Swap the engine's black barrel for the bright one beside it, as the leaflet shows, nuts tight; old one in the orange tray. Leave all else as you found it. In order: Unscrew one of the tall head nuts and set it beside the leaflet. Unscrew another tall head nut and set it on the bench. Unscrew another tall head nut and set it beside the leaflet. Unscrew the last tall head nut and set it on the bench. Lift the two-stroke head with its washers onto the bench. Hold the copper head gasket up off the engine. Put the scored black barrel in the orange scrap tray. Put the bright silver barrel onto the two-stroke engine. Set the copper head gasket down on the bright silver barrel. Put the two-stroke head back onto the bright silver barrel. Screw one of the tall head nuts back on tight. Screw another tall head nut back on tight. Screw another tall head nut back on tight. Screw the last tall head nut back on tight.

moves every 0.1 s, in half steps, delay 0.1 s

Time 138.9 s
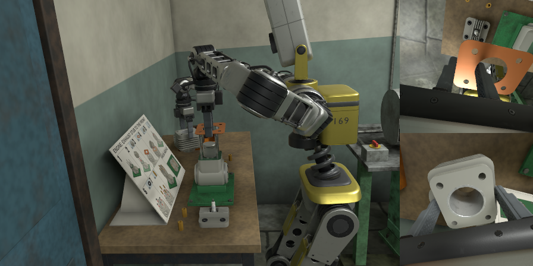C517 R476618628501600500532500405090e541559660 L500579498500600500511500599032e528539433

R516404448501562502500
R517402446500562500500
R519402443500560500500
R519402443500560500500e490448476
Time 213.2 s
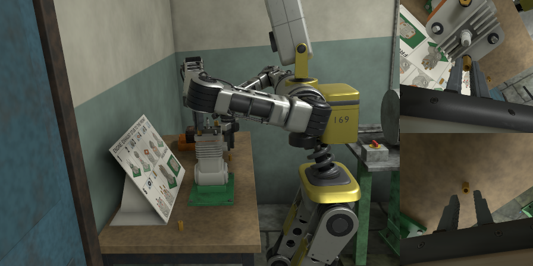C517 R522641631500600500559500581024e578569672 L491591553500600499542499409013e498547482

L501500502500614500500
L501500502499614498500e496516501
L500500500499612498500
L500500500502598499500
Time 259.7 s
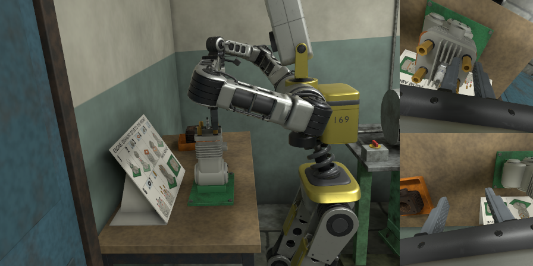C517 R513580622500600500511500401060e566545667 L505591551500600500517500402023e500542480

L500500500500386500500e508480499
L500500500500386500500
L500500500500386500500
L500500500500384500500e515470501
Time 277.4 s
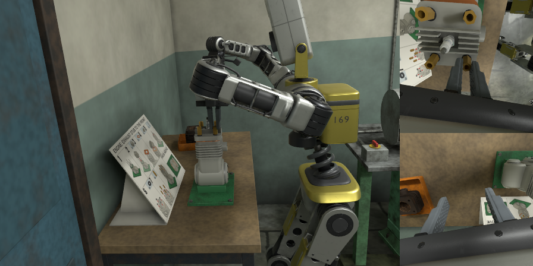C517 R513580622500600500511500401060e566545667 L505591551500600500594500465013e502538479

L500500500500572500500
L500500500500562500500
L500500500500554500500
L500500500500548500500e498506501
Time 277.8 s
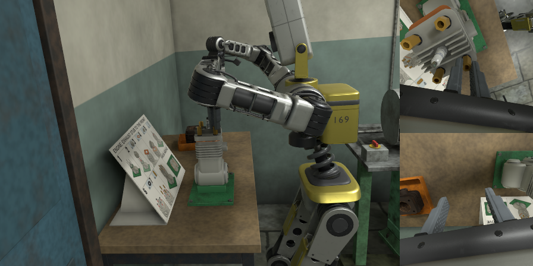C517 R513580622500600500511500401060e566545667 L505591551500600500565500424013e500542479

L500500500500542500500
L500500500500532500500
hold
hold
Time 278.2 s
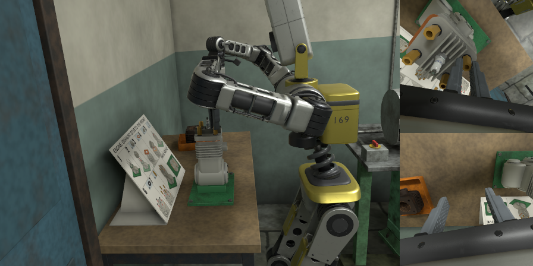C517 R513580622500600500511500401060e566545667 L505591551499600500544500410014e500543480

L501500502500504500500
hold
hold
L500500500500502500512
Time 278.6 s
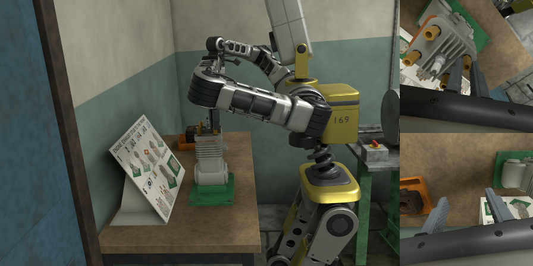C517 R513580622500600500511500401060e566545667 L505591551499600500544500410014e500543480

hold
L500500500
hold
L500486500
L500462500
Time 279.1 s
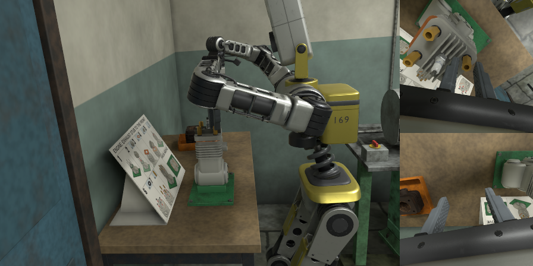C517 R513580622500600500511500401060e566545667 L505591551499600500543500410026e500543480

L501434496
L500412487e519458494
L497422461500500500535e519466470
L491456425e516492434
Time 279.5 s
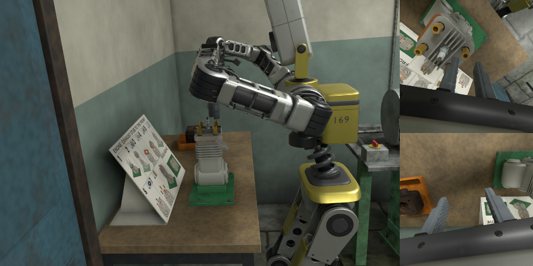C517 R513580622500600500511500401060e566545667 L505579550499600500543500410026e502538479

L489490398e522502402
L489508387e533504392
L490514389e538516394
L490518389e539532398
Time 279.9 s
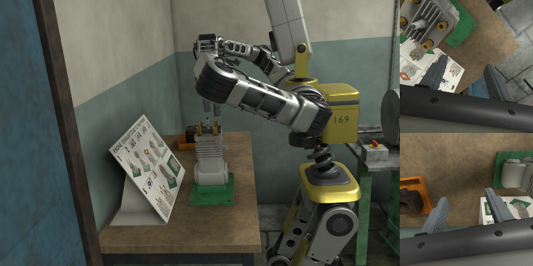C517 R513580622500600500511500401060e566545667 L503574531499600500543501410061e507537461

L488518390e542538406
L489518394e546540413
L492516408e546536430
L493512430e540526449
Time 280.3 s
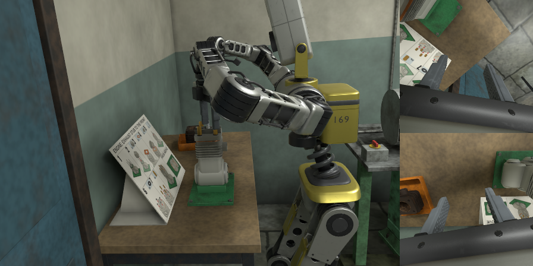C517 R513580622500600500511500401060e566545667 L501578505499600500543501410061e519546437

L496506457
L498502482
hold
L500500500
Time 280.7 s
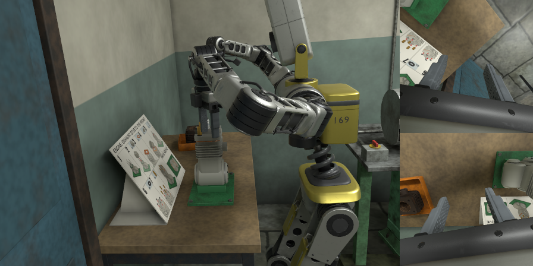C517 R513580622500600500511500401060e566545667 L500579498499600500543500410061e522548433

hold
hold
hold
hold
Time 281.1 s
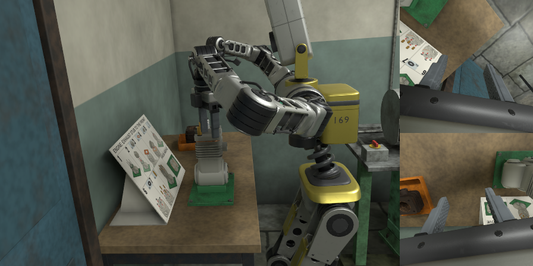C517 R513580622500600500511500401060e566545667 L500579497499600500543500410061e522548433

hold
hold
hold
hold
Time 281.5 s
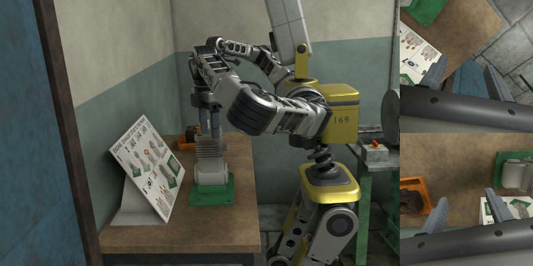C517 R513580622500600500511500401060e566545667 L500579498499600500543500410061e522548433

done
